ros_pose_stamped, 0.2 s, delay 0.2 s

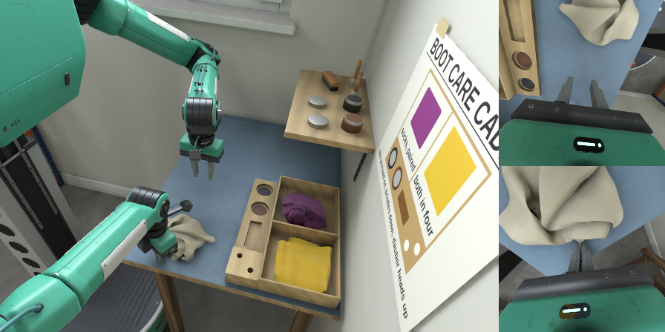R 389 -77 13, 0 -1 -100, 89 -45 1, 2. L 434 140 135, 0 0 -100, -100 -1 0, 34. Base. Camera 671 -447 731, -13 74 -66, 97 23 7
right_pose: {position: {x: 0.3891, y: -0.0773, z: 0.0134}, orientation: {x: 0.851, y: 0.525, z: -0.001, w: 0.005}}
right_gripper: {position: 0.0019}
left_pose: {position: {x: 0.4340, y: 0.1398, z: 0.1352}, orientation: {x: 0.709, y: -0.705, z: -0.002, w: 0.001}}
left_gripper: {position: 0.0342}
base: {forward: 0.0000, left: 0.0000, turn_left: 0.000}

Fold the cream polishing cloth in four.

right_pose: {position: {x: 0.3917, y: -0.0709, z: 0.0407}, orientation: {x: 0.847, y: 0.532, z: 0.009, w: 0.000}}
right_gripper: {position: 0.0000}
left_pose: {position: {x: 0.4343, y: 0.1396, z: 0.1350}, orientation: {x: 0.709, y: -0.705, z: -0.002, w: 0.001}}
